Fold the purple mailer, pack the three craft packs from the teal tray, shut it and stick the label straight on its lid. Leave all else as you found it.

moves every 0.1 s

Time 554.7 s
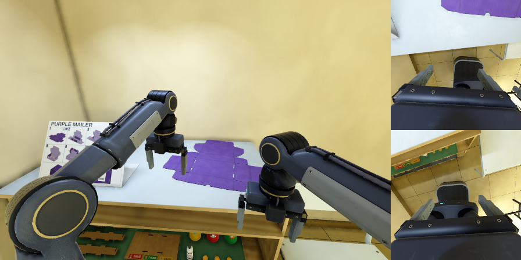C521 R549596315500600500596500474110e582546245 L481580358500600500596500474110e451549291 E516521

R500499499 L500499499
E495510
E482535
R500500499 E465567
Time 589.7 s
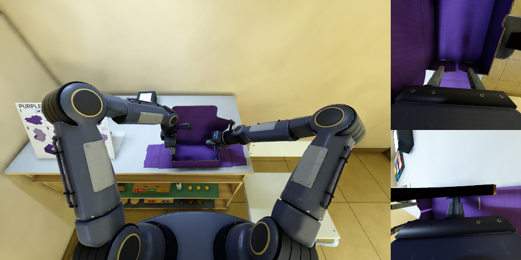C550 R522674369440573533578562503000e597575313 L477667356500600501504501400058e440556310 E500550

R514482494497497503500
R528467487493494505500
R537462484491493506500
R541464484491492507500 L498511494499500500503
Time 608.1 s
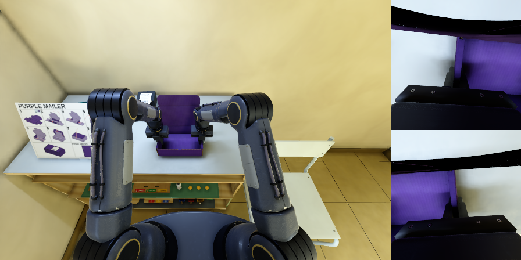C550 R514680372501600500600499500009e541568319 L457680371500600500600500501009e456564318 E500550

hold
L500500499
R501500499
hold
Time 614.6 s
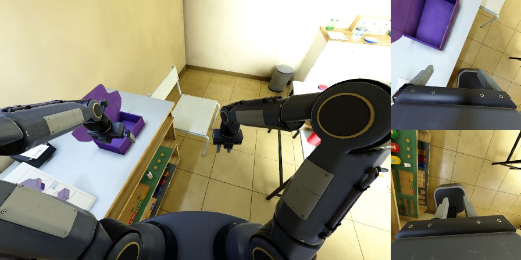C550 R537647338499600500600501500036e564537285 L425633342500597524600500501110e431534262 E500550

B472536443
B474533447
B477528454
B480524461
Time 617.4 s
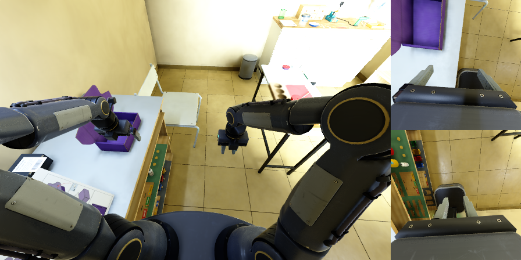C550 R545647336500600500600500493036e568537281 L434633347502597524600500493110e434534267 E504550

E616500
E637500
E647500
E644500
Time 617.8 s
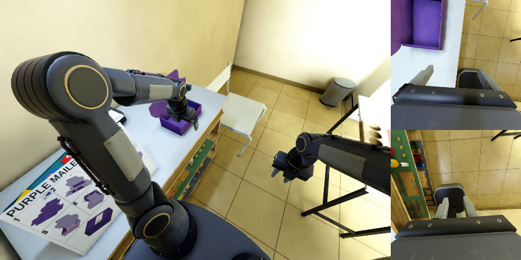C550 R594647301500600500582500443036e586537241 L505633367514597520582500443110e463534298 E535550

E630500
E604500
E569500
hold
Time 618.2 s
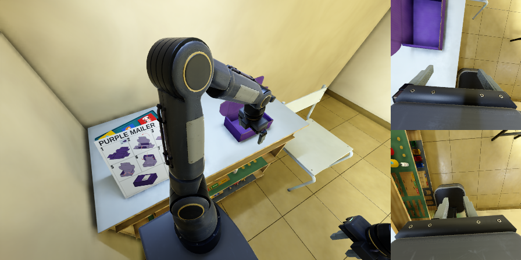C550 R618647251500600500546500411036e583537202 L570633351521597511546500411110e501534310 E563550

hold
hold
hold
hold
hold
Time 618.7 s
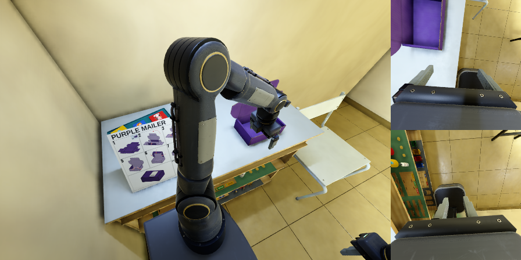C550 R619647245500600500541500409036e582537198 L577633348522597510541500409110e506534310 E566550

L497498502500499500500
L485494518500493500500
L473489536500486500500
L467486545500482500500
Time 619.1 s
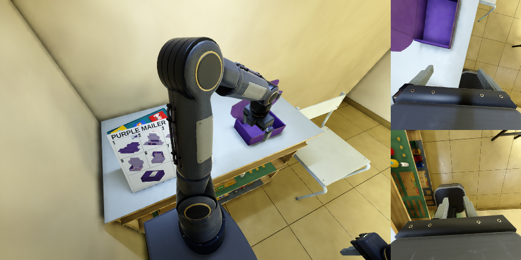C550 R619647245500600500541501409036e582537198 L571631355521597512550500414110e503534310 E566550

L465485546500481500500
L466486545500481500500
L466486545501482500500
L464486545501482500500
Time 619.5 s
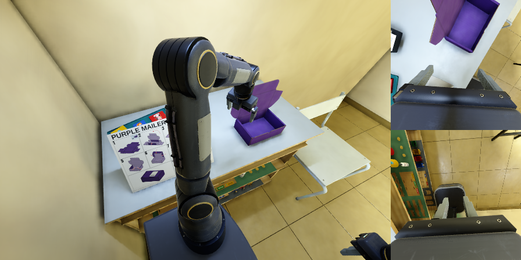C550 R619647245500600500541500409036e582537198 L555624377517597517574499433110e501534311 E566550

L463487543500482500500
L460490540500482501500
L456493536501482501500
L451497531501482500500
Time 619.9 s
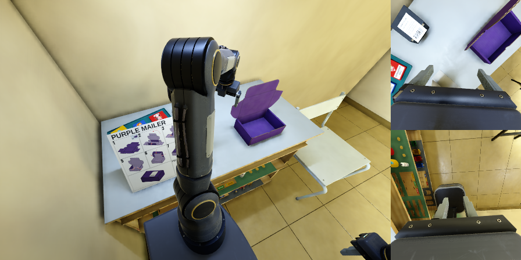C550 R619647245500600500541500409036e582537198 L540621392511597520588500452110e504535313 E566550

L448500526501483500500
L446502523500483500500
L446504520500484500500
L445505518501484501500
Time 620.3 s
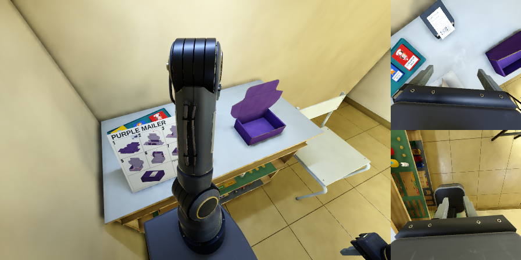C550 R619647245500600500541500409036e582537198 L518622402507597522597499475110e506536317 E566550

L443507518501483501500
L446510516500484500500
L447515515500483500500
L448522512501483500500
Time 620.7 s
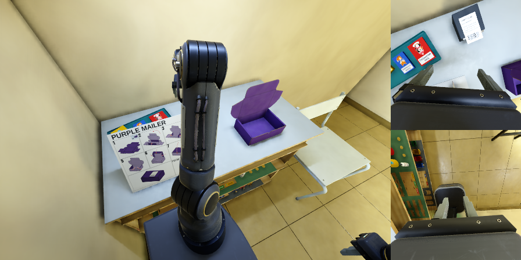C550 R619647245500600500541500409036e582537198 L495627410500597523600500499110e509540325 E566550

L450528510501483500500
L455533507500483500500
L457537506500483501500e504526532
L458539505501483501500e501528532
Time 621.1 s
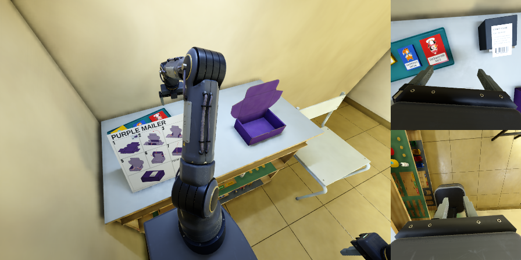C550 R619647245500600500541500409036e582537198 L473643414493597522596500527110e510550338 E566550

L458539504501483501500
L459539504501483500500
L459539504501483500500
L459539504500484500500
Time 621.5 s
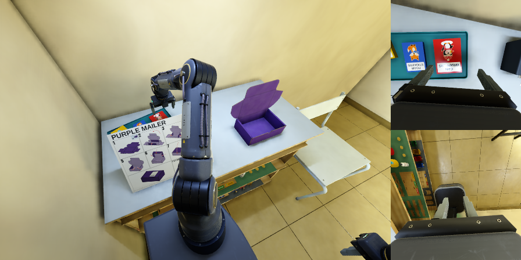C550 R619647245500600500541500409036e582537198 L455660416488597520586500550110e507563350 E566550

L462536504500485500500
L476523502500490500500
L491507500
hold
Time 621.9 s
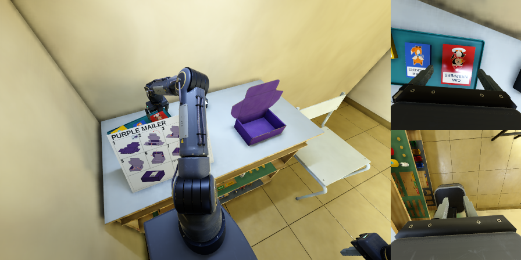C550 R619647245500600500541500409036e582537198 L447669417486597518580500560110e502573357 E566550

hold
hold
hold
L501498499
hold
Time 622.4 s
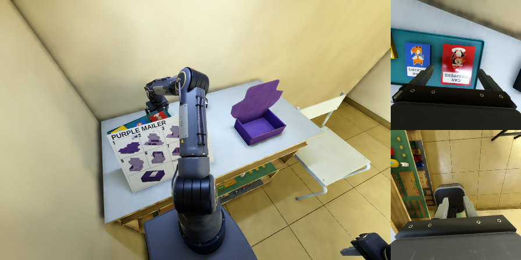C550 R619647245500600500541500409036e582537198 L447668418486597519580500560110e502573357 E566550

hold
L500499499
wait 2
L500516501
L500532503
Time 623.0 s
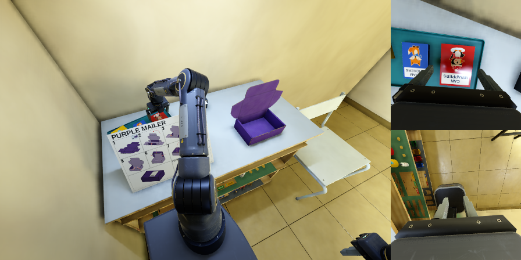C550 R619647245500600500541500409036e582537198 L448673418486597518580500560110e502575358 E566550

L500536502
L499527500
L500514498501500500500
L499504498
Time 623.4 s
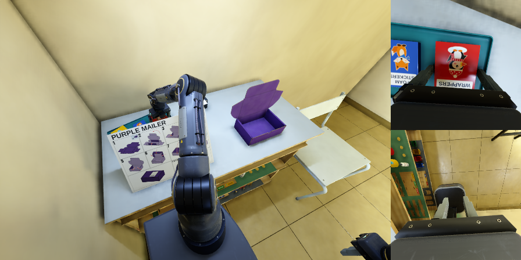C550 R619647245500600500541500409036e582537198 L448683419486597519580500560110e501582361 E566550

hold
L499500499500500500496
hold
L500500499
hold
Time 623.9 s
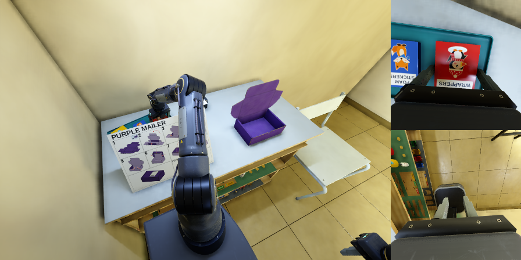C550 R619647245500600500541500409036e582537198 L448683419486597519580500560106e501582361 E566550

L500500499500500500496
hold
L500500499500500500496
hold
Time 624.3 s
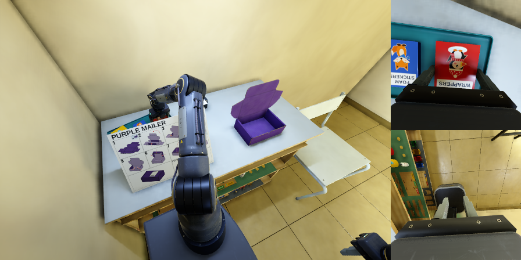C550 R619647245500600500541500409036e582537198 L448683419486597519580500560099e501582361 E566550

L500500499500500500496
hold
L499500499500500500496
L499500499500500500505
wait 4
L502478498500501500500
L507456497500503500500
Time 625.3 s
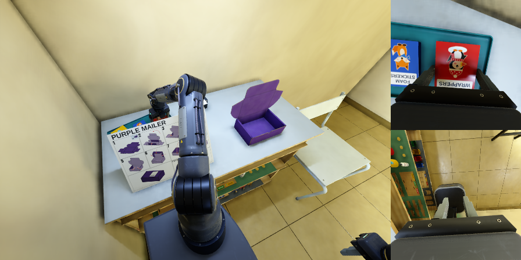C550 R619647245500600500541500409036e582537197 L448680419486597519580500560098e501580360 E566550

L518447494500506500500e517464482
L528452490500508500500
L534457489500509500500
L536458488500511500500
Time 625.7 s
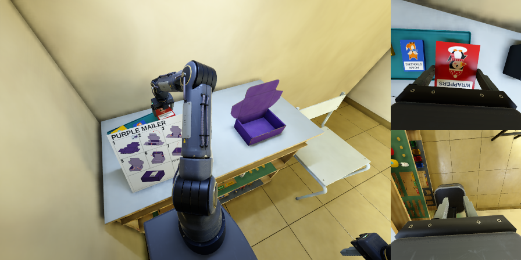C550 R619647245500600500541500409036e582537198 L459660416488597521586500551098e508564351 E566550

L536459487500511500500
L537458487500511500500
L537458488499511500500
L537458488499511500500
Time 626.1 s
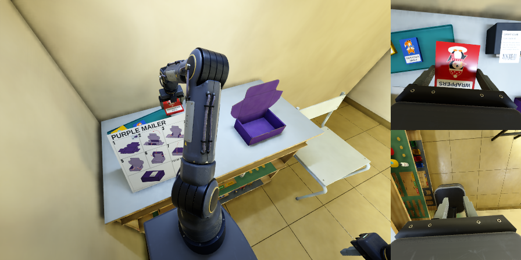C550 R619647245500600500541500409036e582537198 L472645412491597523593500538098e512549337 E566550

L537459488500510500500
L538458488500511500500
L537459487500511500500
L536459488500511499500
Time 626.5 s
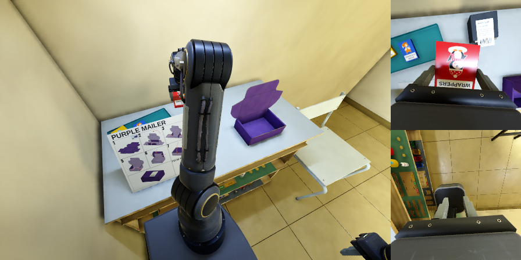C550 R619647245500600500541500409036e582537198 L490626406494597524598501521098e510539322 E566550

L537459487500511499500
L537460487500511500500
L541465484500512500500
L545470481499514500500
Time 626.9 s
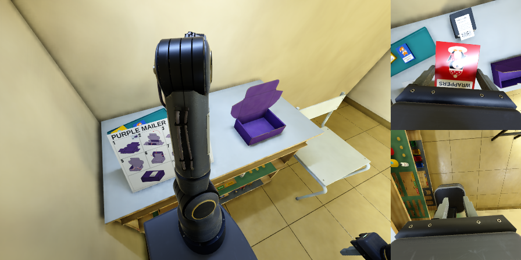C550 R619647245500600500541500409036e582537198 L506610401499597524600500504098e499534311 E566550

L548480478499516500500
L549491476500517500500
L549501475500517499500
L548508475500517499500
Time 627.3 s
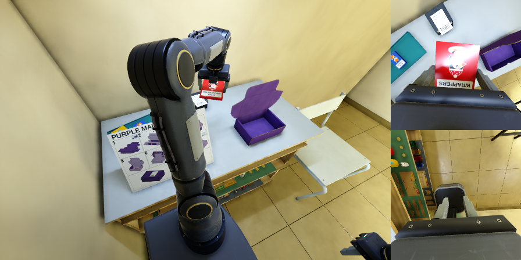C550 R619647245500600500541500409036e582537198 L527605392504597524598500480098e491534309 E566550

L550515477500517500500
L549519480500517500500
L549523482500516499500
L547526485500515499500
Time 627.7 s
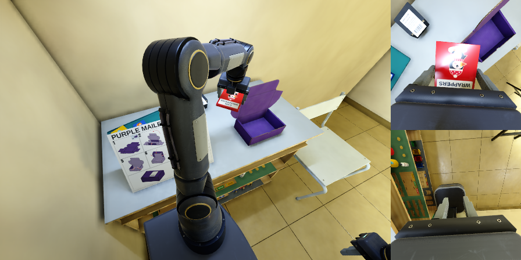C550 R619647245500600500541500409036e582537198 L545612385509597522591501459098e499534310 E566550

L546527487500515499500
L547529487500515500500
L546529488500514500500e544506505
L545529491500514499500
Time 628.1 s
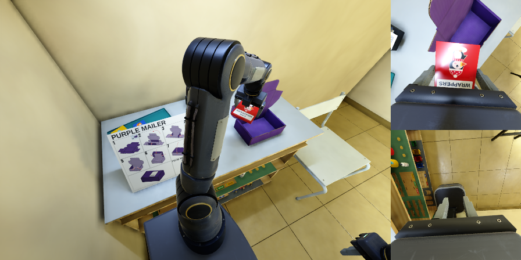C550 R619647245500600500541500409036e582537198 L568626379514597519579500439098e516535312 E566550

L544530497500515499500
L541532503500515499500
L538534512500515499500
L534535520500515499500
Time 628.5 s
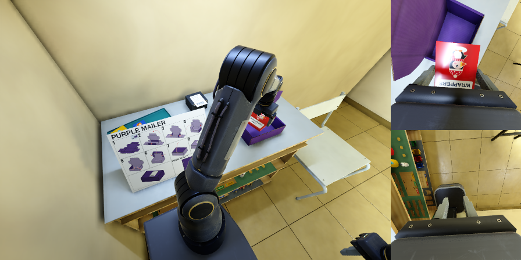C550 R619647245500600500541500409036e582537198 L586640381518597515564500423098e533543320 E566550

L529535527501515499500
L526535530501514499500
L526536532501514500500
L523532530500513500500
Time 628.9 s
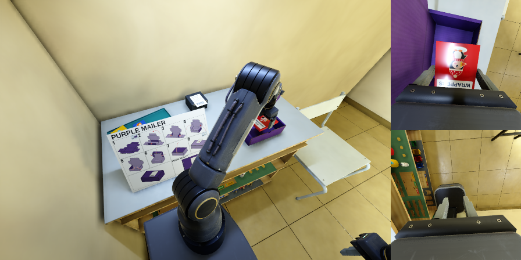C550 R619647245500600501541500409036e581537198 L597654391521597511548499412098e545558333 E566550

L514519519500508499500
L504506508
hold
L499497499501500500500
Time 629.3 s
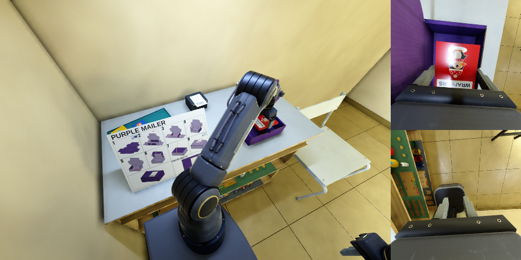C550 R619647245500600500541500409036e581537198 L602661398522597509539499408098e547566338 E566550

L499501500
L498517502
L497534504
L498543503
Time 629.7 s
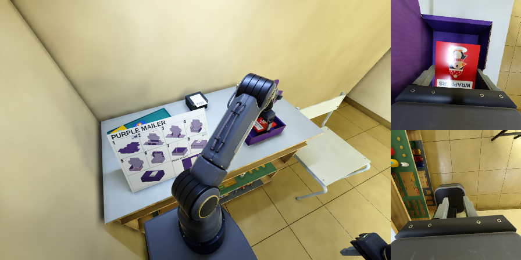C550 R619647245500600500541500409036e581537198 L601668399522597509539500408098e549570340 E566550

L499540500
L499532499
L499519499500500500512
L499509499
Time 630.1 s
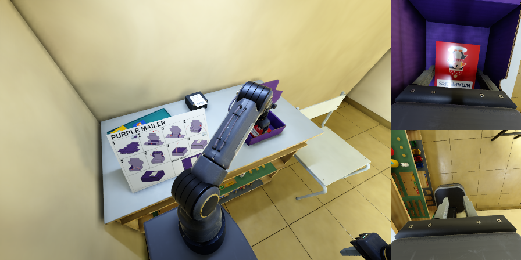C550 R619647245500600500541500409036e581537198 L601683399522597509539500408098e551578344 E566550

hold
hold
hold
hold
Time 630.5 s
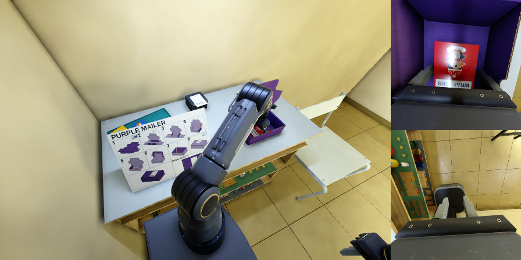C550 R619647245500600500541500409036e582537198 L601683399522597509539500408110e551578344 E566550

L499478498
L500455498
L500442496
L496445493500498500496
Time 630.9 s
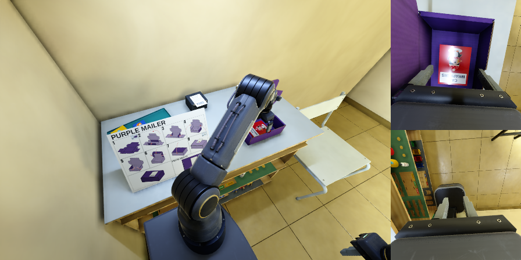C550 R619647245500600500541500409036e581537198 L601665398522597509539500408110e548569340 E566550

L490448487500494500500
L483453480500490500500e486462473
L476458474500487500500
L472462472500485500496
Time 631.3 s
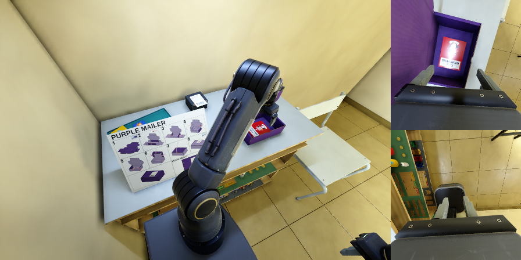C550 R619647245500600500541500409036e581537198 L595648391521597512551500414106e541553329 E566550

L465466474500485500500
L459469478500486501496
L454474484500487501500
L450480490499489501497
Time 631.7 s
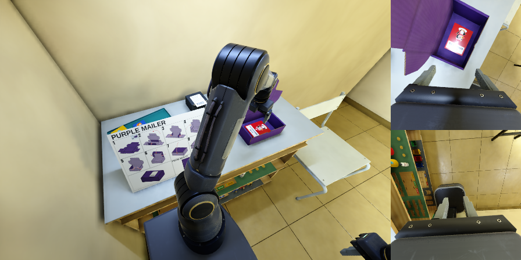C550 R619647245500600500541500409036e582537198 L577635382518597517569500428095e527540318 E566550

L446485495499491500500
L444488499500493500500
L444490502500493501500
L443490503500492501500
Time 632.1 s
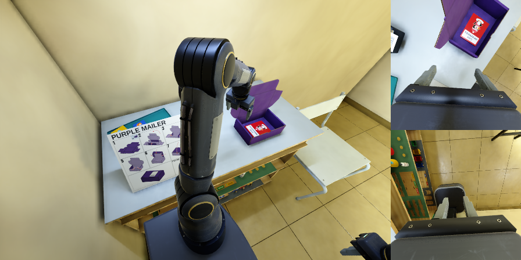C550 R619647245500600500541500409036e582537198 L554630382516597518577500436095e510535314 E566550

L445492505500491501500
L445492509500489500500
L445494513500487500500
L446495516500485501500
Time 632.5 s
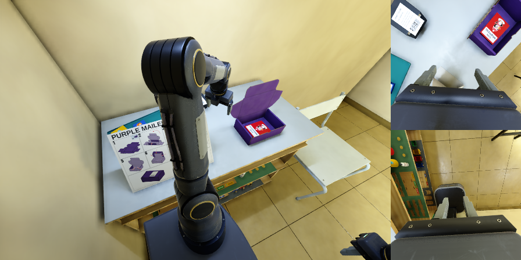C550 R619647245500600500541500409036e582537198 L531627386513597521586499450095e497534310 E566550

L448496519500484501500
L449496522500483500500
L448497524500481500500
L448497523500481501500
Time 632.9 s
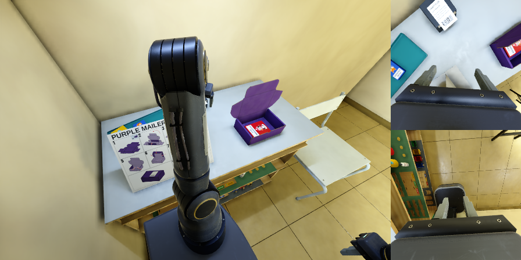C550 R619647245500600500541500409036e582537198 L509626396507597523597499474095e498534312 E566550

L449500520500482501500
L447504518501482500500
L447509514501483500500
L446515510501483500500
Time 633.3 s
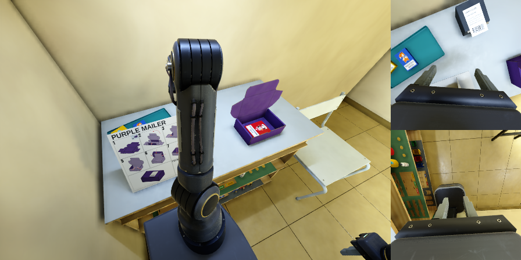C550 R619647245500600500541500409036e582537198 L487629403501597524600500499095e506538320 E566550

L449521505500484501500
L450525501500485501500e508518529
L453527498500487500500
L452529496501487500500
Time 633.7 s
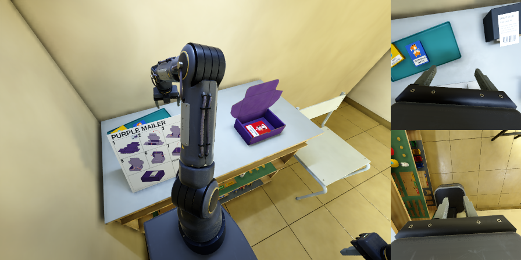C550 R619647245500600500541500409036e582537198 L467640404495597523598500520095e508545332 E566550

L452528496501487500500
L452529496500486501500
L454529496500487500500
L454529496501487500500
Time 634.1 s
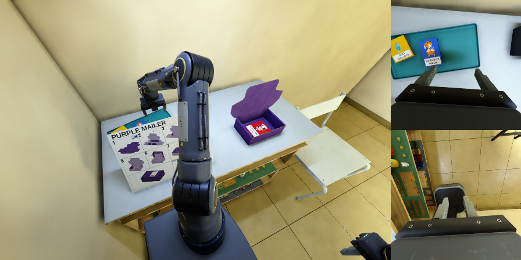C550 R619647245500600500541500409036e582537198 L447653402491597521592500539095e503555343 E566550

L452528496501487501500
L453528496500487501500
L453529496500487500500
L456527496501488500500
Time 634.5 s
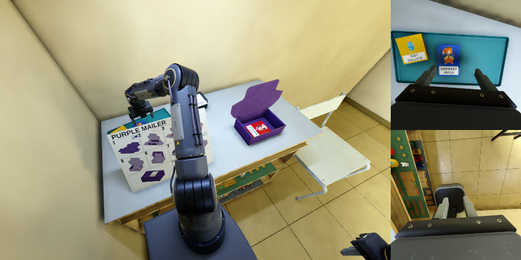C550 R619647245500600500541500409036e582537198 L427665401487597519583500556095e494568353 E566550

L472517497501492500500
hold
hold
hold
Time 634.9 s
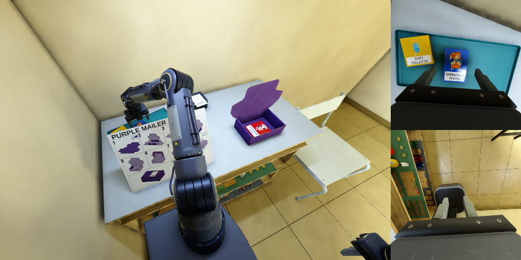C550 R619647245500600500541500409036e582537198 L422668401486597519580500560095e489573355 E566550

L499516499e500513507
L497532499e496522510
L498535500
L499526499
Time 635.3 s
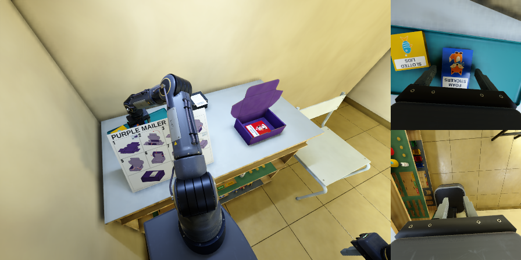C550 R619647245500600500541500409036e582537198 L422680401486597519580500560095e488580358 E566550

L500514498
hold
hold
L499500499500499500496
hold
